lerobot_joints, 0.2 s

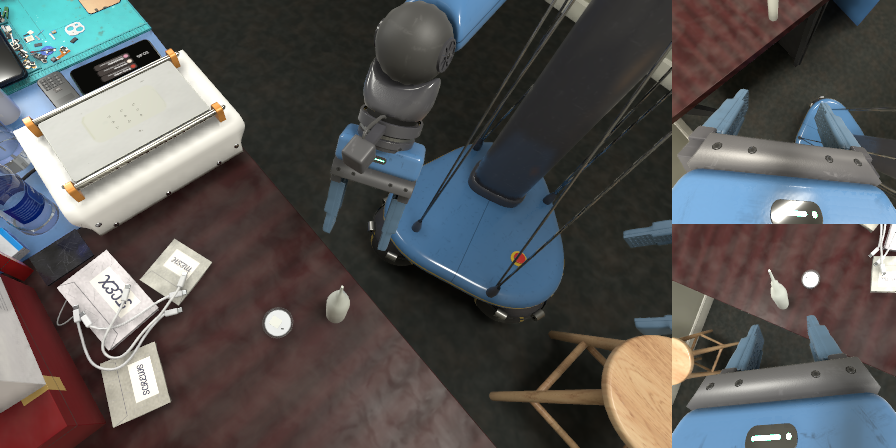R joints 8 -5 97 12 -61 158, 520 -238 145, 54 11 -83, 19 -98 0, 62. L joints -2 -8 107 37 -84 110, 435 74 199, 22 -60 -77, -95 -31 -3, 94. Torso joints 817. Camera 727 -182 617, -38 -16 -91, -49 87 5
{"right_j1.pos": 8.2, "right_j2.pos": -5.3, "right_j3.pos": 97.4, "right_j4.pos": 12.1, "right_j5.pos": -60.6, "right_j6.pos": 158.0, "right_grip.pos": 66, "left_j1.pos": -1.5, "left_j2.pos": -8.1, "left_j3.pos": 107.3, "left_j4.pos": 36.7, "left_j5.pos": -83.6, "left_j6.pos": 109.6, "left_grip.pos": 100, "t1.pos": 817.1}

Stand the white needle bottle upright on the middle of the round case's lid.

{"right_j1.pos": 6.8, "right_j2.pos": -3.1, "right_j3.pos": 92.3, "right_j4.pos": 11.9, "right_j5.pos": -56.3, "right_j6.pos": 158.7, "right_grip.pos": 66, "left_j1.pos": -1.5, "left_j2.pos": -8.1, "left_j3.pos": 107.3, "left_j4.pos": 36.7, "left_j5.pos": -83.6, "left_j6.pos": 109.5, "left_grip.pos": 100, "t1.pos": 817.1}
